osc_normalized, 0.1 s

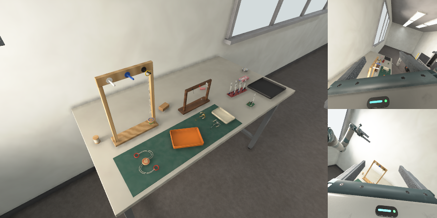R 396 -168 657, 37 93 -7, 86 -31 40, 128. L 411 489 635, 85 -51 -7, -44 -79 43, 128. Camera 135 22 757, 72 19 -67, 25 -97 0

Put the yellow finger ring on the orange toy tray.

[0.006, 0.009, -0.004, -0.003, 0.009, -0.007, -1.00, -0.001, -0.002, 0.000, 0.000, 0.000, 0.000, -1.00]
